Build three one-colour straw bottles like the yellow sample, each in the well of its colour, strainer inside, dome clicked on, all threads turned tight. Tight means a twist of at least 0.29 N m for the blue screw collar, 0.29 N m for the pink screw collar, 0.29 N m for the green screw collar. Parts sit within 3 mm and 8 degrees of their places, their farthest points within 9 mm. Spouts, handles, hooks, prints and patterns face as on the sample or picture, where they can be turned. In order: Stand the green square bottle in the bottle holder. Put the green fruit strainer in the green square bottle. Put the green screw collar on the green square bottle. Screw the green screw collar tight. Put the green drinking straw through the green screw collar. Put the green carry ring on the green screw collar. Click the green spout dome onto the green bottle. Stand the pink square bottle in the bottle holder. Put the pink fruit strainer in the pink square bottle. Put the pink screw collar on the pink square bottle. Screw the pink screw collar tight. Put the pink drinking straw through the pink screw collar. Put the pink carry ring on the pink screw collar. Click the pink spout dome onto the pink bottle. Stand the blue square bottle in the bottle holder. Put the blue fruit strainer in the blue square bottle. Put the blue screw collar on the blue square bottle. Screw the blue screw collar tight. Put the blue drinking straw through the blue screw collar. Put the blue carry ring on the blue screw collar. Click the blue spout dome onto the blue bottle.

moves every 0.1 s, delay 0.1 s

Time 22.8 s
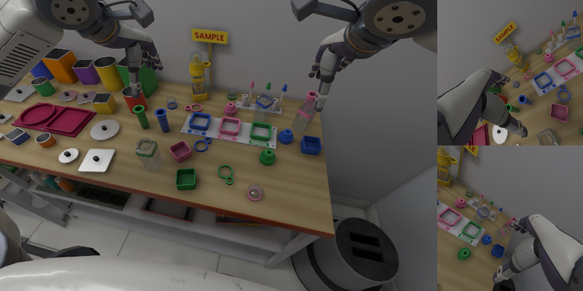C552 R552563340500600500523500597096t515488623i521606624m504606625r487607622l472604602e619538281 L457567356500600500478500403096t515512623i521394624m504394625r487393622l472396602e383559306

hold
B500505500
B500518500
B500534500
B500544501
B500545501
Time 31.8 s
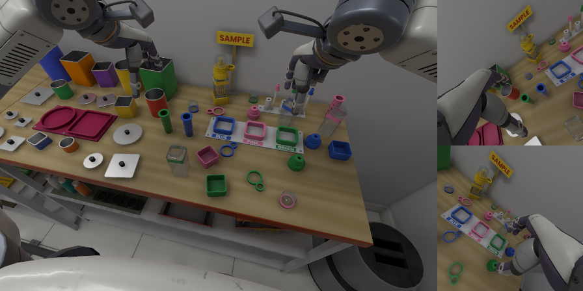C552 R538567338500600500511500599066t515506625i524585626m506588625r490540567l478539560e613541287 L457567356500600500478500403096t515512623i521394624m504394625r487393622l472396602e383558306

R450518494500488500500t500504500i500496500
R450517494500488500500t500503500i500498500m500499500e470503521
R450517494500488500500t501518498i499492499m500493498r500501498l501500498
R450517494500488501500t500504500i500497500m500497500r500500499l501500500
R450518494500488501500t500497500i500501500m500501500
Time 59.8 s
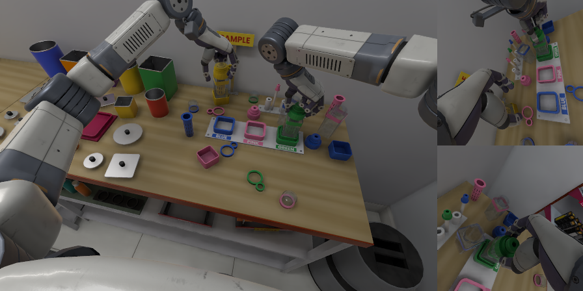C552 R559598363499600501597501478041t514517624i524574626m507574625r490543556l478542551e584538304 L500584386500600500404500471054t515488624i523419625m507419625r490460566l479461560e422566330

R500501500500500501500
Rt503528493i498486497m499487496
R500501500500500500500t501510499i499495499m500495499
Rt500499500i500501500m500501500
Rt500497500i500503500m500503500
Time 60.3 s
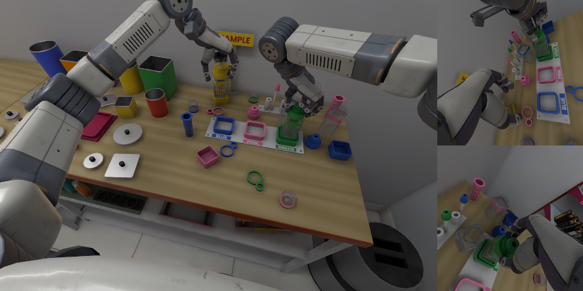C552 R559598363499600501597501477042t515517624i524574626m507574625r490543556l478542551e584538304 L500584386500600500404500471054t515488624i523419625m507419625r490460566l479461560e421566330

Rt500496500i500505500m500505500
Rt500493500i500509500m500509500r500498504l500499502
Rt500496500i500506500m500506500r500499503l501498505
Rt500499500m500503500r500498507l500499504
Rr500499504
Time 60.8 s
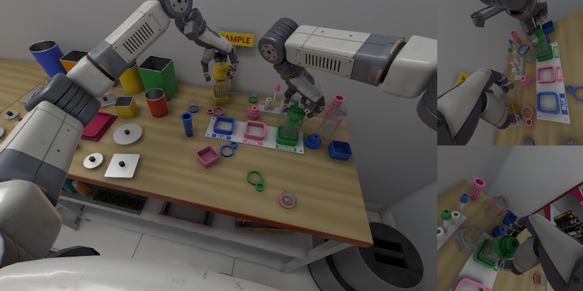C552 R559599363499600501597501477058t515510625i524583626m507583625r490542559l478540554e584538304 L500584386500600500404500471054t515488624i523419625m507419625r490460566l479461560e421566330

Ri500499500r500500504l500500502e498495500
R500499500499498499500r500500502e496491500
R500499501500485499500r500500502e503486497
R499500500500470500500r500500502l500500502
R500500500500456500500t500501500r500500502e528482484
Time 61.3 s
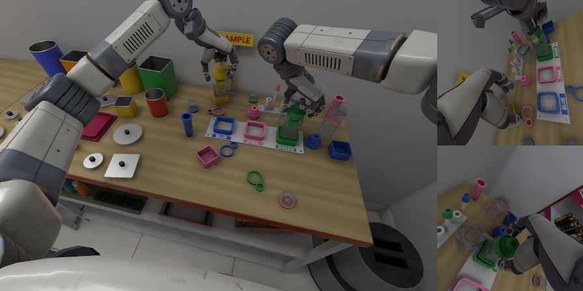C552 R559599363500600500599500485057t515510625i524582626m507583625r490541564l478540557e584535303 L500584386500600500404500471054t515488624i523419625m507419625r490460566l479461560e422566329

R501500499500447500500r500499501l501500501
R501500500500443500500l501500501
R500500500500442500500
R500500500500442500500l500499501
R500500500500442501500
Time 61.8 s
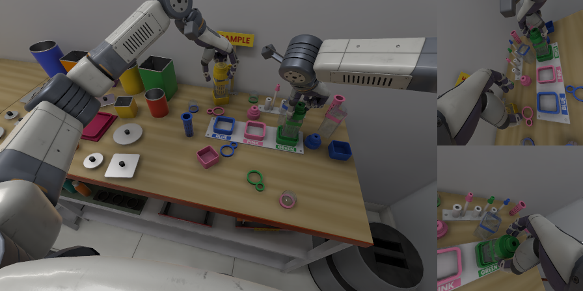C552 R559599363500600500573500568056t515511625i524582626m507583625r490540566l479540559e602529293 L500584386500600500404500471054t515488624i523419625m507419625r490460566l479461560e421566330

R501500500500444501500e537509470
R501500500500447501500
R500500500500452501500
R500500501500458501500
R501500502501460501500e509513493
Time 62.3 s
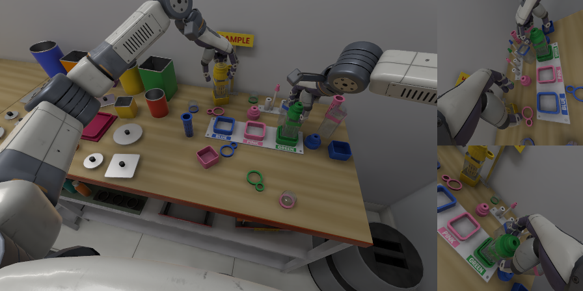C552 R559599363501600499487501599056t515511625i524582626m507583625r490540566l478539560e619534280 L500584386500600500404500471054t515488624i523419625m507419625r490460566l479461560e421566330

R501500501500461501500
R500500501500461500500e502528503
R500500500500461500500
R501501500500457500500
R500500500500453500500
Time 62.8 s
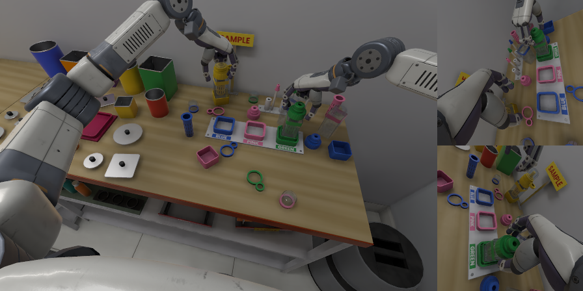C552 R559599363501600499426501568056t515511625i524582626m507583625r490540566l478539560e621545280 L500584386500600500404500471054t515488624i523419625m507419625r490460566l479461560e421566330

R499500500500448500500
R499500500500444500500e461509536
R500500501500446500500
R500500501500453500500
R500500499500464500500
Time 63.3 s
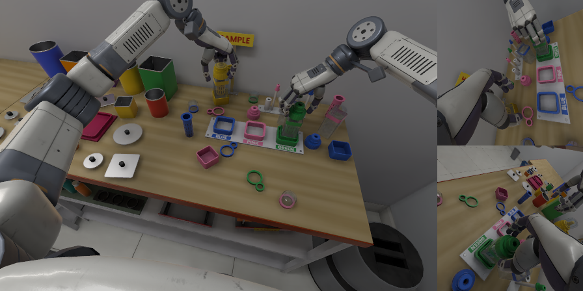C552 R559599363500600500401500486056t515511625i524582626m507583625r490540566l478539560e606552293 L500584386500600500404500471054t515488624i523419625m507419625r490460566l479461560e421566330

R500500499500482499500
hold
hold
hold
R500500501500500500500
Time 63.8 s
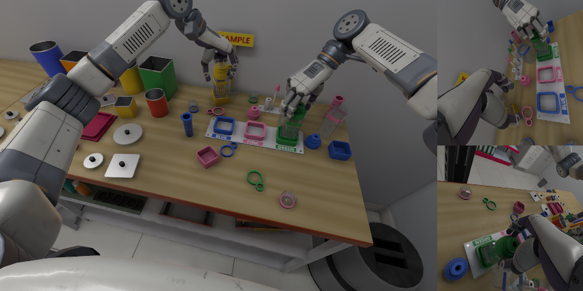C552 R559599363500600500411500455056t515511625i524582626m507583625r490540566l478539560e596552300 L500584386500600500404500471054t515488624i523419625m507419625r490460566l479461560e421566330

hold
Rt500505500i500495500m500495500
R499499500
R499499501i500495500m500495500
R499499501t500504500i500494500m500495500
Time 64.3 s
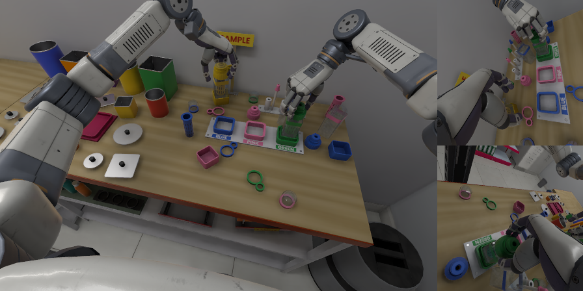C552 R559599363500600500411500455049t515515625i524579626m507579625r490540566l478539560e596552300 L500584386500600500404500471054t515488624i523419625m507419625r490460566l479461560e421566330

R500499500500507500500t500504500i500494500m500495500
R500500500500521500500t500500499i499499500m499500500e524498487
R501501500500536500500t501513498i499495499m499495499r500500499l501500499
R501500500500549500500t503527494i498488497m499489496r500500497l501500497
R501500500500555500500t504536490i498482496m500483495e545495464
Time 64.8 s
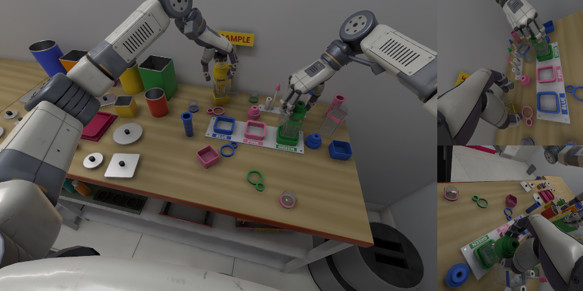C552 R559598363501600500402500479045t515516624i524575626m506576625r490540566l479539560e604551295 L500584386500600500404500471054t515488624i523419625m507419625r490460566l479461560e422566330

R500500500501555500500m500484495r500500497l501500497
R500500499501551500500t503535489i498480495m500482494r500500497l501501497e527476472
R500500499501546501500
R500500500501541501500r500500497l500500498
R500500500500540500500l500500498e502474493
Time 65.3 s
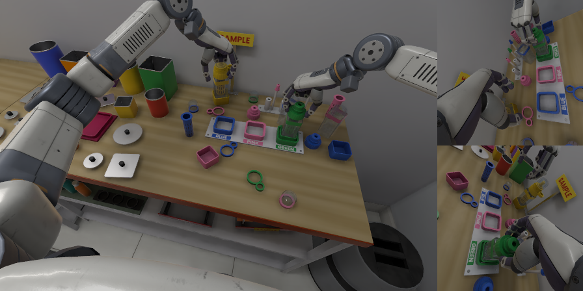C552 R559598363501600500423501564041t515518624i525574625m506575625r490540561l479540555e620544280 L500584386500600500404500471054t515488624i523419625m507419625r490460566l479461560e421566330

R500500500500540500500r500501497l500500498e496469498
R500500500500540500500
R500500500500540500500l500501499e487478508
R500501501500544500500
R500501501500549500500r499501499l500501499
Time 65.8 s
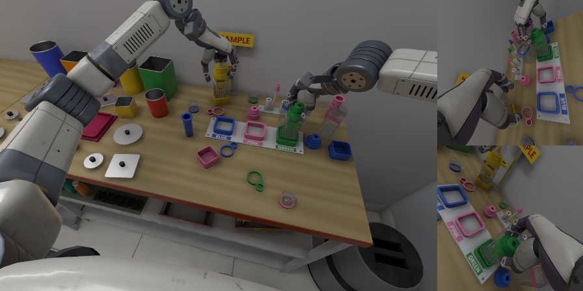C552 R559599363500600499482501598041t515518624i525574625m506575625r491541557l479540552e618531280 L500584386500600500404500471054t515488624i523419625m507419625r490460566l479461560e421566330

R500501500500554500500e468489526
R500501500500557500500
R500501501500559500500r500502499l500501499
R499501501500559500500e455503531
R500501500500559500500
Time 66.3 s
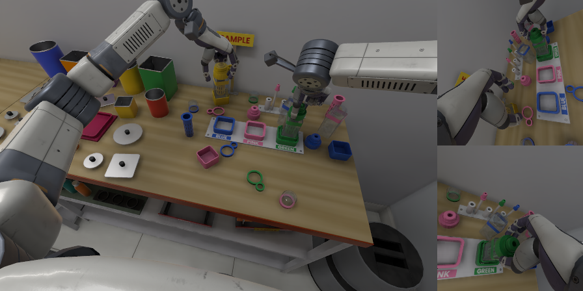C552 R559599364499600500569500573041t514518624i525574625m506575625r490542556l478541551e603527292 L500584386500600500404500471054t515488624i523419625m507419625r490460566l479461560e422566330

R500501500499559499500e456511525
R499501500499552500500
R499501499499544500500
R500500499500528500500
hold
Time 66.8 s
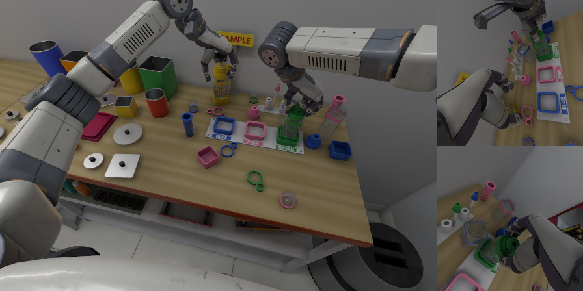C552 R559599363500600500599500488041t514518624i525574625m506575625r490543556l478542551e584533303 L500584386500600500404500471054t515488624i523419625m507419625r490460566l479461560e422566329

Rt504529492i497483496m500485496
Rt503525494i497486497m500487497
hold
Rt502515497i499491498m500492498
Rt500503500i500498500m500498500
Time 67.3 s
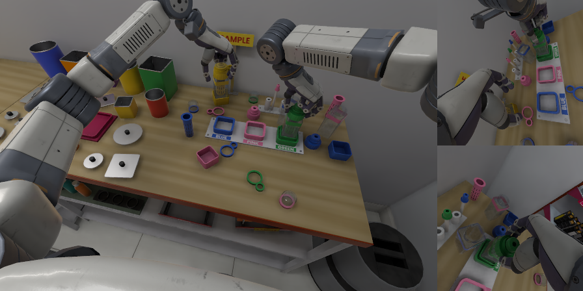C552 R559599363500600500597500478042t515518624i524574625m506575625r490543556l478542551e582534304 L500584386500600500404500471054t515488624i523419625m507419625r490460566l479461560e421566330

Rt500499500i501502500m500502500
Rt500497500i500504500m500504500
Rt500493500i500508500m500508500r500499501l500499501
Rt500493500i499507500m500508500r500499502
Rt500496500i499504500m500503500r500498506l501498505
Rt501500500i499500500m500499500r500499504l501499504
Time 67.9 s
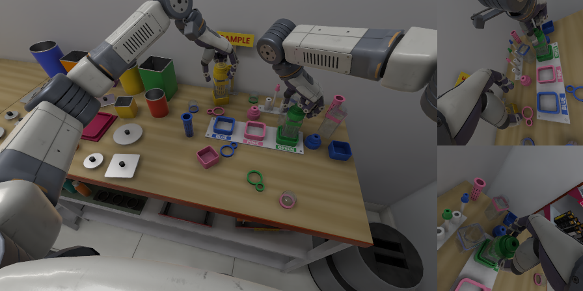C552 R559599363500600500597500478057t515511624i525582626m506583626r490542557l478541551e582534304 L500584386500600500404500471054t515488624i523419625m507419625r490460566l479461560e421566330

Rt500501500l501499506
Rt500501500r500498503
R501500499500495500500t500501500r500498503l500499503
R501500499500481500500r500499503e511492495
R501500500500466500500l500500501
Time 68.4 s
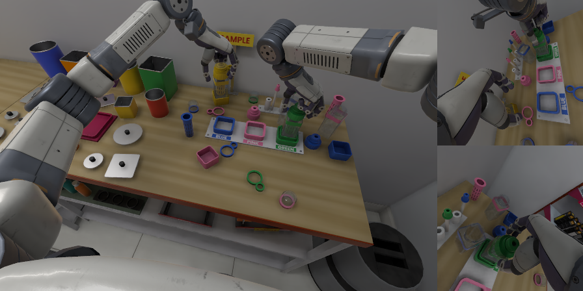C552 R559599363500600500598500480057t515510624i524582626m506582626r490539563l479539559e582534304 L500584386500600500404500471054t515488624i523419625m507419625r490460566l479461560e421566330

R500500500500452500500r500501502e530485484
R501500500500445500500
R501500499500442500500e542488474
R500500499500442500500
R500500500500442500500e543499469
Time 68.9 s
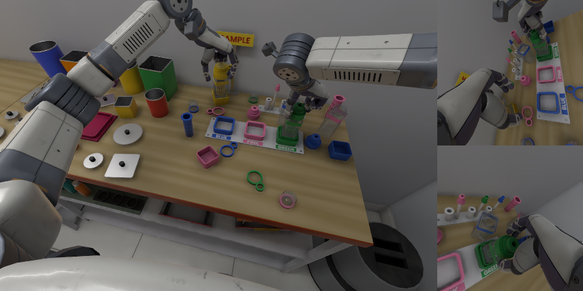C552 R559599363500600500582500557056t515511624i524582626m506582626r490540566l478539559e598528295 L500584386500600500404500471054t515488624i523419625m507419625r490460566l479461560e421566330

R500500500500443501500
R500500500500446501500e534505471
R500500500500449501500e524503477
R500500501500455501500
R501499502500460501500
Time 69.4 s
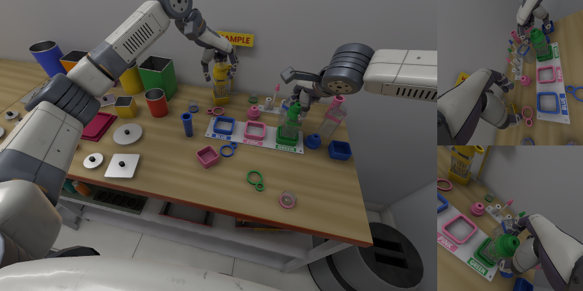C552 R559599363501600499498501600056t515511624i524582626m506582626r490540566l478539560e616528281 L500584386500600500404500471054t515488624i523419625m507419625r490460566l479461560e421566330

R501500501500463501500
R501500501501463501500
R500500501501463500500e505535503
R500500501500462500500e500544508
R500501500500457500500e493548515
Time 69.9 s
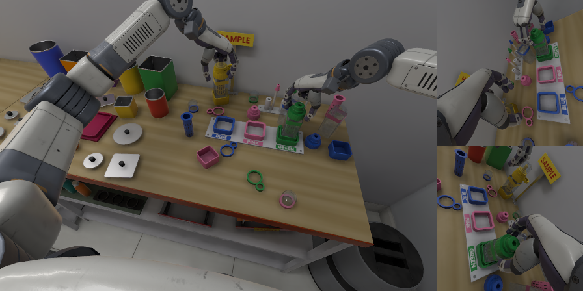C552 R559599363500600500436500577056t515511624i524582626m506582626r490540566l478539560e621539279 L500584386500600500404500471054t515488624i523419625m507419625r490460566l479461560e421566330

R501501500500451500500
R500501500500446500500
R499500500500443500500
R499500500500445500500
R499500500500453500500e454494532
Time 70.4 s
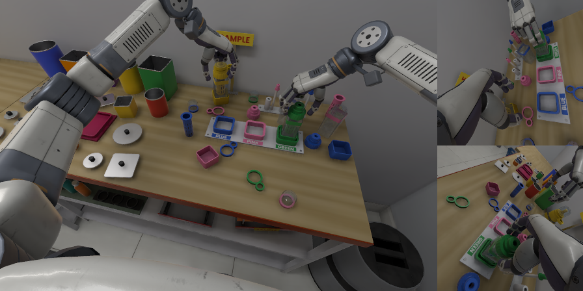C552 R559599363500600500400500501056t515511624i524582626m506582626r490540566l478539560e610554290 L500584386500600500404500471054t515488624i523419625m507419625r490460566l479461560e421566330

R500499500500467499500
R501499500501484499500
R501499500
R501500500500500499500
hold
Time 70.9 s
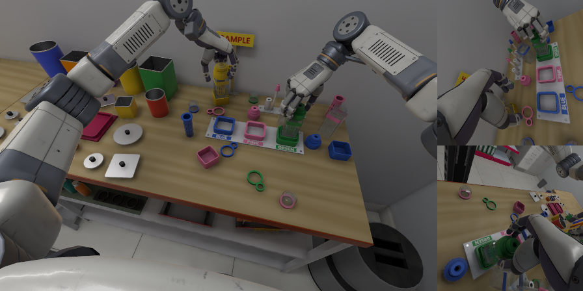C552 R559599363499600500411499454056t515511624i524582626m506582626r490540566l478539560e596553299 L500584386500600500404500471054t515488624i523419625m507419625r490460566l479461560e422566330

R500500501t500505500i500495500m500495500
R500499502
R500499502t500505500i500495500m500495500
R500499502t500504500i500494500m500494500
R500500501500502500500t500504500i500494500
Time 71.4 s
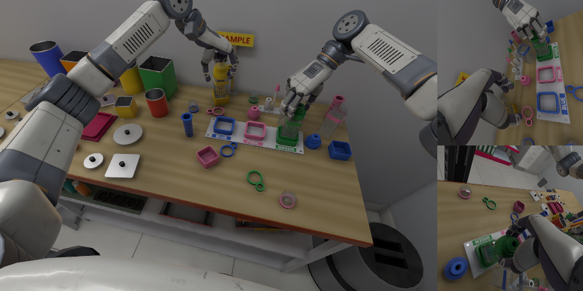C552 R559599364500600500411500455047t515515624i524578626m506578626r490540566l478539560e595553300 L500584386500600500404500471054t515488624i523419625m507419625r490460566l479461560e421566330

R500500500500512500500t500505499i500497499m500497499
R500500500500524500500t501520496i499492498m500492497r500500498l501500498e528499483
R501500500500536500500t503533491i498486496m500486495r500500497
R501500500500544500500t503535489i498483496m500484494r500500497l501500497
R500500500500547500500t504536489i498482496m500482494r500500497 L500499500
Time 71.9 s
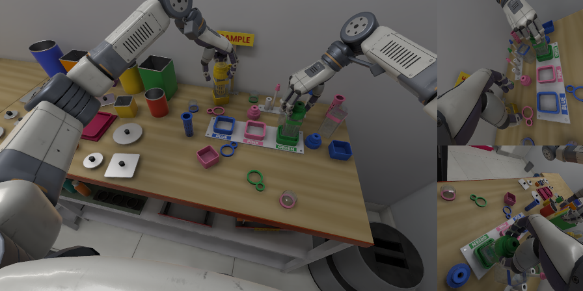C552 R559598364501600500401501483042t515518624i524575625m506575625r490540564l479539558e604552295 L500584386500600500404500471054t515488624i523419625m507419625r490460566l479461560e421566330

R500500499501548500500r500500497l501500497e535491470
R500500500501547500500i498482496m499482494r500500497
R500500500501545501500r500500497l500500498
R500500500501540501500r500501497l500500498e513480484
R500500500500535501500
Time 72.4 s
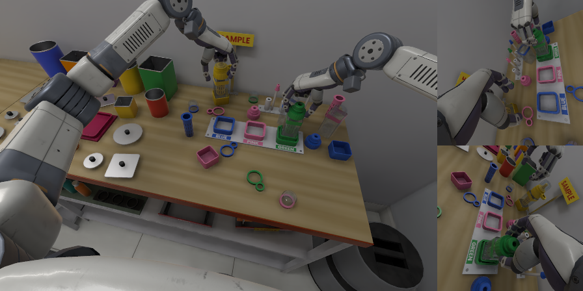C552 R559599364501600500420501560041t515518624i524574625m506575625r491540560l479539554e620548281 L500584386500600500404500471054t515488624i523419625m507419625r490460566l479461560e421566330

R499500500500527501500l500501498
R499500500500521500500r499501499
R500500501500518500500
R500500501500518500500
R501499501500518500500r500501499l500501499
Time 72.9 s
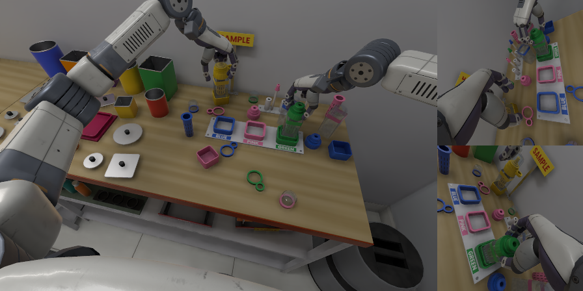C552 R559599364500600500455500589041t513518624i524574625m506575625r490541557l479540552e621541278 L500584386500600500404500471054t515488624i523419625m507419625r490460566l479461560e421566330

R501500500500518500500
R500500501501517500500t509536489r500501499
R500500501501517500500e495492504
R501500500500518500500
R501500500500518500500t513536489m499481494r500501500l500501500
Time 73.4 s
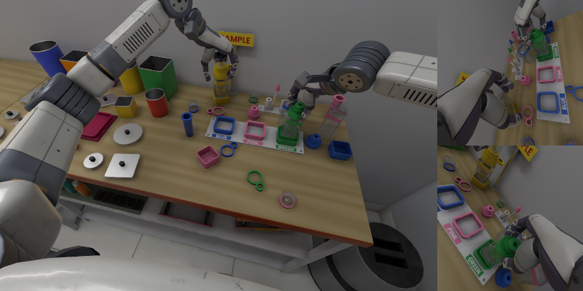C552 R559599364500600500483500599041t509518624i525573625m507576625r490542556l478541551e620538280 L500584386500600500404500471054t515488624i523419625m507419625r490460566l479461560e422566330

R502500501500515500500t516536489m498480493
R501500500500496500500
Rt519536489i496484496
hold
hold
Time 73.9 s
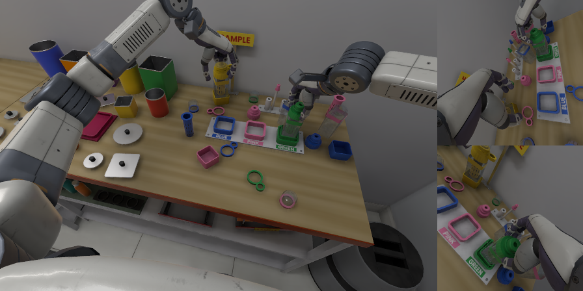C552 R559599364500600500490500599041t510518624i525573625m507576625r490543556l478542551e619538280 L500584386500600500404500471054t515488624i523419625m507419625r490460566l479461560e422566330

Rt517536488
R500500500t512525494i498489497m499487496
R500499500t503506500i499497500m500497500
R500498500t500498500i500501500m500501500
R500496500500502500500t500497500i500503500m500503500
R500492500t502493500i500507500m500506500r500500501l500500501
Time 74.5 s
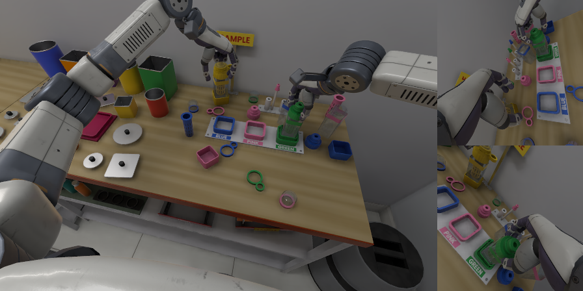C552 R559599364500600500490500599044t509516624i525574626m507577626r490543556l478542551e619538280 L500584386500600500404500471054t515488624i523419625m507419625r490460566l479461560e421566330

R500482500t504494500i499508500m500507500r500498503l501498503
R500471501500499500500t504497500i499504500m500503500r500497504l501497504
R501460505501496500500t503501500m500499500r500497504l500499504e499482496
R503457512502492500500r500499505l500499502e497483498
R506470527502489500500t502502501r500500504l500500502e493495506
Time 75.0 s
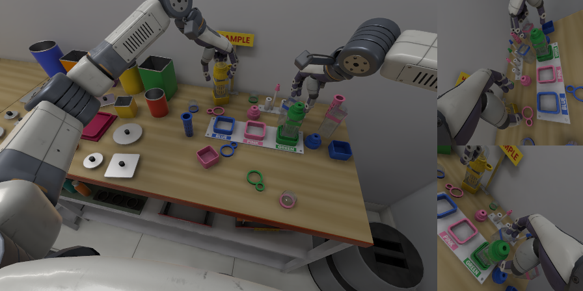C552 R559587364500600500489500599056t513511624i524581625m507583626r490540560l478540555e619533279 L500584386500600500404500471054t515488624i523419625m507419625r490460566l479461560e421566330

R510489540502488501500r500501503e488507515
R512508547503488501500t501501500r500500502l500500502e485517521
R511519547503489501500r500500502e483522522
R511526544503489501500l501500502e480527524
R510528539503489501500e479529522
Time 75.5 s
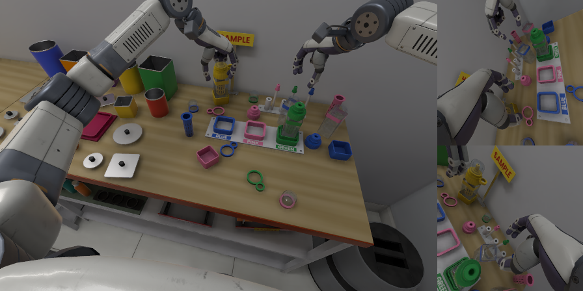C552 R563583383498600504469496595053t515513624i524581625m507581626r490540565l478540558e613537286 L500584386500600500404500471054t515488624i523419625m507419625r490460566l479461560e421566329

R507529529503491501500e483526516
R504524518503493500500
R502513508
R501504502l500499501
hold
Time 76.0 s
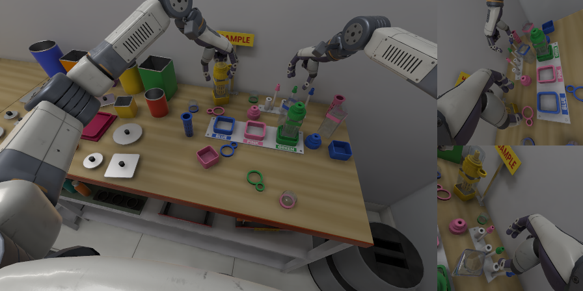C552 R567595396496600507456492590053t515513624i524581625m507581626r490540566l479540559e605547294 L500584386500600500404500471054t515488624i523419625m507419625r490460566l479461560e421566329

hold
R500511500500499500500t500502500i500498500m500497500
R500520500500498500500t500505500i500495500m500494500
R500522500i500495500
R500514500t500504500i500495500m500494500
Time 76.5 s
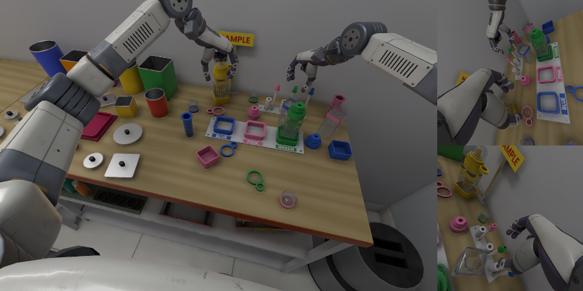C552 R567599397496600508455492589049t515515624i524579625m507579626r490540566l479539560e605550294 L500584386500600500404500471054t515488624i523419625m507419625r490460566l479461560e422566330

Rt500504500i500495500m500494500
R500502500t500504500i500495500m500494500
Rt500504500i500495500m500494500
Rt500504500i500495500m500494500
Rt500504500i500495500m500494500
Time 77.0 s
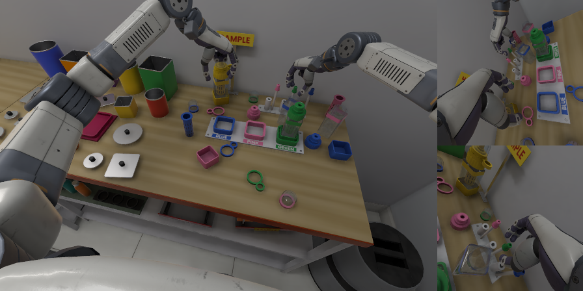C552 R567603397496600508455491589034t515521624i524571626m507569626r490540566l479539560e605552294 L500584386500600500404500471054t515488624i523419625m507419625r490460566l479461560e422566330

Rt500504500i500494500m500494500
Rt500504500i500494500m500494500
Rt500505500i500494500m500494499
Rt500505500i500494500m500494499
Rt500505500i500494500m500494500
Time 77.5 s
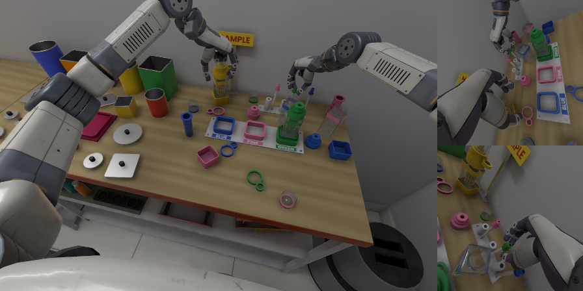C552 R567603397496600508455491589018t515527624i524562626m507560626r490540566l479539560e605552294 L500584386500600500404500471054t515488624i523419625m507419625r490460566l479461560e421566330

Rt500505500i500494500m500495500
Rt500505500i500494500m500495500
Rt499500500i500494500m500499500
Rt500504499i499498499m499497499r500500499l500501499
Rt500506498m499496498r500500497l501500497
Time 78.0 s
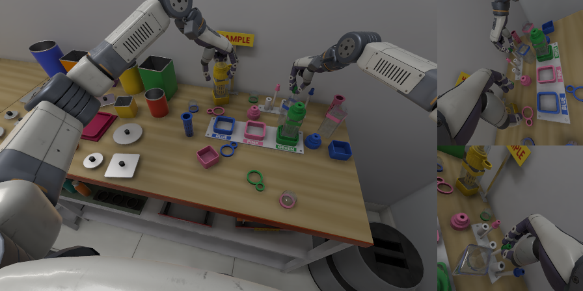C552 R567602397496600508455491589007t516532625i524553626m507554626r490540566l479539560e605552294 L500584386500600500404500471054t515488624i523419625m507419625r490460566l479461560e422566330

R500494500t500509498i499498499m499494498l501500497
R500481500t500507499i500497499m500495498r500500497l500500497
R500465500r500500497
R500453499500501500500r500501498l500501498e500476499
R500446497499503500500r500501498e499469498
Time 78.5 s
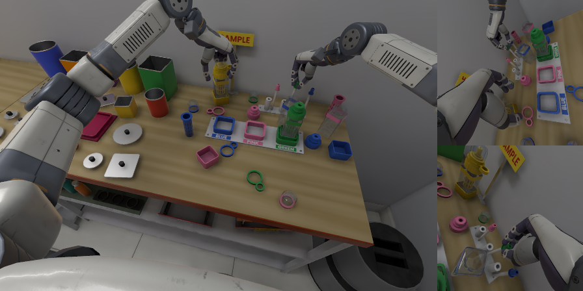C552 R567596397496600508455491589004t516533625i524552625m506553626r490540562l479539556e605549294 L500584386500600500404500471054t515488624i523419625m507419625r490460566l479461560e421566330

R499444494499505500500e500468496
R497445489500505500500e504471492
R495447482500505500500e508470487
R494456472500505500500
R491469460500505500500
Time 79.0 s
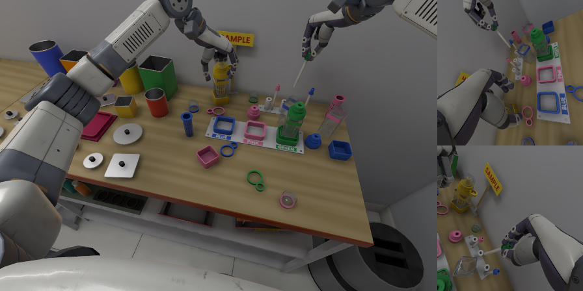C552 R566568392497600508461491592004t516533625i524552625m507553626r490541560l479540555e607534291 L500584386500600500404500471054t515488624i523419625m507419625r490460566l479461560e422566330

R489483451499505500500t500508497m499495497r499501499l500501499
R488494446499506500500t500509497m499494497e526486468
R489503451499505500500r500501498l500501498e522490471
R491511464500504501500i499497499r500501498e516496479
R494514478
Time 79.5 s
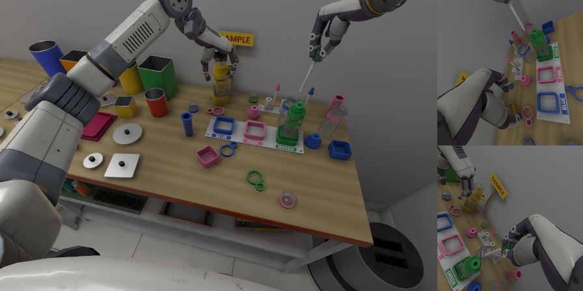C552 R560559369498600508470491595003t516534624i524552625m506552626r490542559l478541553e619525277 L500584386500600500404500471054t515488624i523419625m507419625r490460566l479461560e421566330

R498509491499501500500t499508498
Rt499506498i499498499m500495498
Rr500500501l500499501
hold
Rm500496498
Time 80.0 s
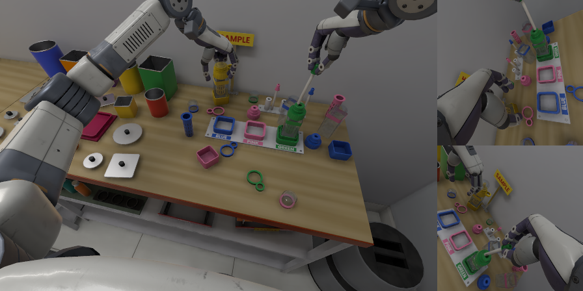C552 R559563363498600508473492596004t515533624i523552625m506552626r490542558l478541553e621525273 L500584386500600500404500471054t515488624i523419625m507419625r490460566l479461560e421566330

R499502501501499495500
R497504502502498491500
R497504502502498492500
R498503501
R500502500
